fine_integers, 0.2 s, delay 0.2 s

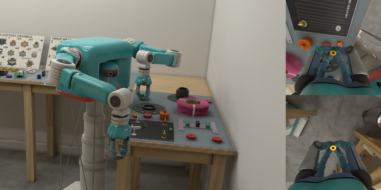R 526 -542 925, 1 0 -100, -8 -100 0, 9, tips 0 -12 123, 11 0 123, 0 11 124, -12 0 123. L 330 -29 985, 0 1 -100, -22 -98 -1, 9, tips 0 11 122, 12 0 123, 0 -11 123, -10 0 123. Base. Camera 1105 -1454 1471, -46 84 -28, 87 49 6
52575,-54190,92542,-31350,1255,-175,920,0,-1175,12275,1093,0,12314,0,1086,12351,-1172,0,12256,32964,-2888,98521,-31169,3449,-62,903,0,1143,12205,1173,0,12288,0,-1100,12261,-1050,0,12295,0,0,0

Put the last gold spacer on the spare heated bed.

52802,-54057,92497,-31363,1261,-162,0,0,219,11478,-910,0,11108,0,-1010,11054,712,0,11071,33076,-2823,98487,-31178,3385,-41,0,0,-344,11310,-1226,-100,10768,50,1157,10804,1355,0,10693,841,520,-1175
